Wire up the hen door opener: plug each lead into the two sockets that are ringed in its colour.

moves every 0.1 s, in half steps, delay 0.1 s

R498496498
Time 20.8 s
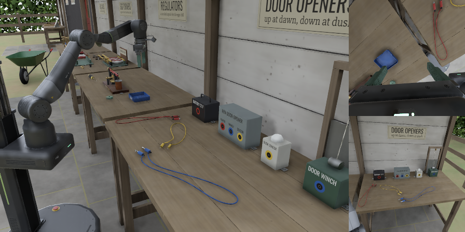C522 R446586694500600500487500401110e376539634

B501498500
B505494502
B510487504
B515480505
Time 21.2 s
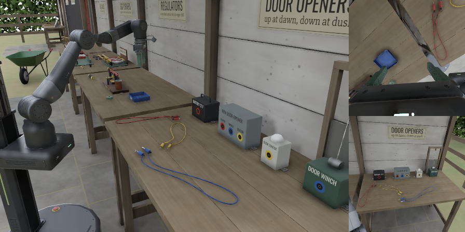C522 R447586694500600500488500401110e377539634

B519474506
B523469508
B528464510
B532460511
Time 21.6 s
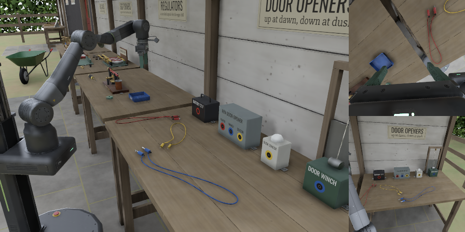C522 R452586683500600500490500401110e382538623

B535455512
B537451513
B539449515
B541447515
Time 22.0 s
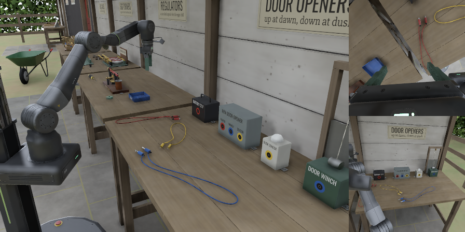C522 R461586666500600500494500400110e393539605

B542445515
B543444515
B543444515
B543445515
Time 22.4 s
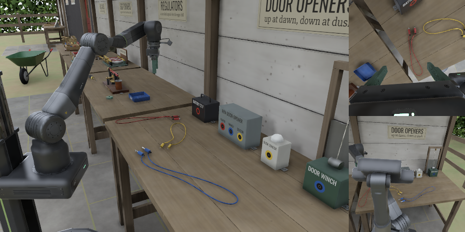C522 R472586647500600500498500400110e407539583

B542446515
B540448514
B537451513
B535455512
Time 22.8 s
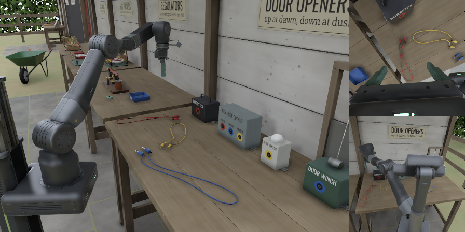C522 R484586629500600500503500400110e422539562

B532459512
B528463510
B524468509
B520474507
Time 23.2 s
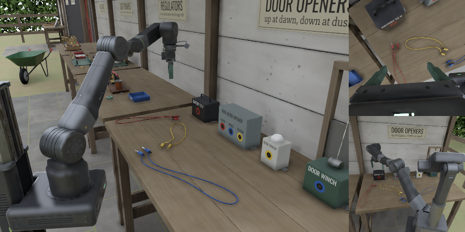C522 R493586616500600500506500400110e434539546

B515480506
B511486504
B506492502
hold
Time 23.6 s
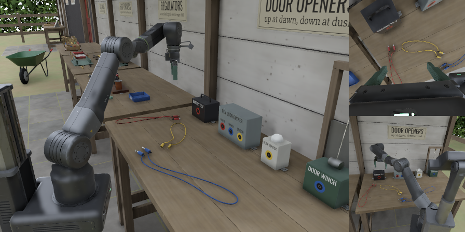C522 R498586610500600500508500400110e441539538

hold
hold
hold
hold
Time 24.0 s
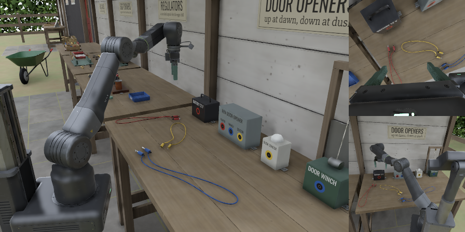C522 R498586610500600500508500400110e441539537

hold
hold
R477500492502498488460
R455504484502496475460
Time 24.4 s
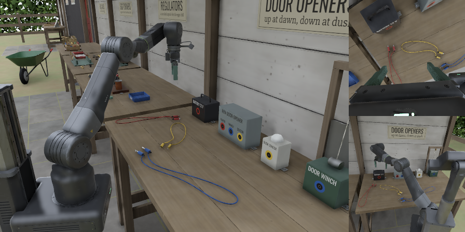C522 R498587610501600500508500400110e441539537

R427502477505494461460
R414506474506492453500
R408506472507490449500
R414508474506492453460
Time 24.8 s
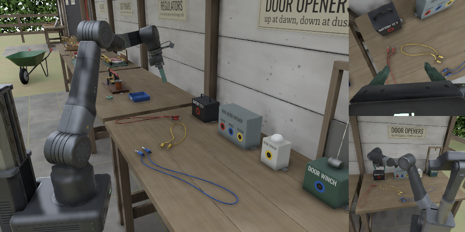C522 R482588605530595504513500401084e424523524

R433506479506494464460
R456504487504496476473
R479502493501498490500
hold
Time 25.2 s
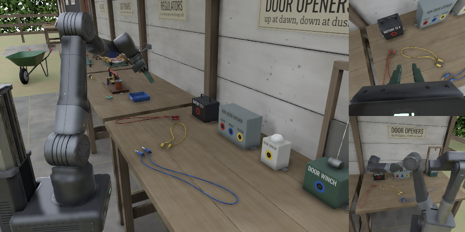C522 R469590602552585509517500401028e412515513

hold
R501498496500500500500
hold
hold
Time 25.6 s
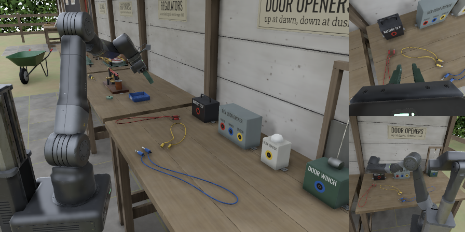C522 R469590602552585509517500402028e411515512

hold
hold
hold
R501494496
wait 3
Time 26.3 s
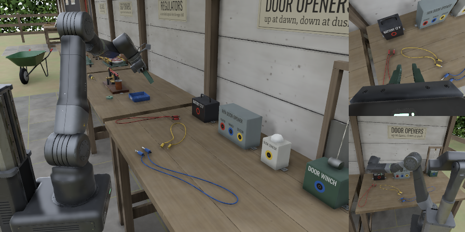C522 R469590602552585509517500402028e411515512

R509516510499500502500
R519536524499502504500
R531558538498504506500
R538572549499504508500
R542580555499504510500
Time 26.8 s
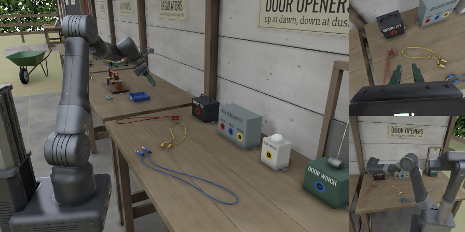C522 R473597607550586508516499401028e414519520

R544582555499504510500
R544582555501504509500
R544582555501504509500
R541584552499502508500
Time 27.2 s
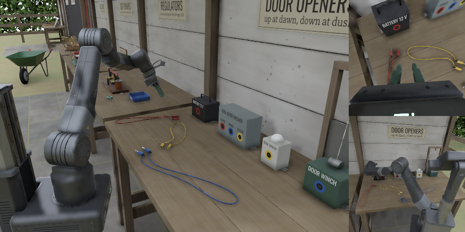C522 R482616619544590505513500401028e422532537

R541584548499502508500
R536578536500502506500
R532570524501502504500
R523554512
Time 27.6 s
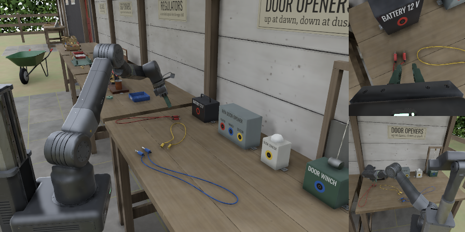C522 R491635630538592503511499401028e430549551

R515538505
R508516501
hold
R499496497
